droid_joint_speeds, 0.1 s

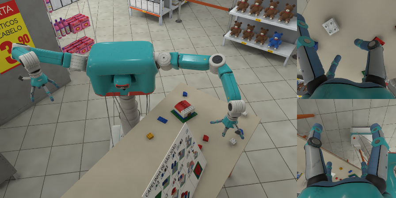R joints 127 102 -92 117 122 -105 -93, 327 -393 326, 0 0 -100, -70 71 0, 126, tips 0 -73 123, 72 0 123, 0 72 123, -72 0 123. L joints 66 92 -78 75 -73 76 -41, 432 608 70, -3 -4 -100, 80 -60 0, 49, tips 0 33 123, 96 0 108, 0 -30 123, -94 0 111. Torso joints 344. Base. Camera 1232 171 1137, -71 -1 -70, 2 100 -3

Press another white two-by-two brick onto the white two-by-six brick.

[0.00, 0.00, 0.00, 0.00, 0.00, 0.00, 0.00, 0.00, 0.000, 0.000, 0.000, 0.000, 0.000, 0.000, 0.000, 0.000, 0.000, 0.000, 0.000, 0.000, 0.01, -0.30, 0.01, -0.60, -0.02, 0.18, -0.70, 0.66, 0.000, -0.022, 0.018, 0.030, 0.000, -0.010, 0.000, -0.072, 0.029, -0.010, 0.000, -0.010, 0.000, 0.000, 0.000, 0.00]
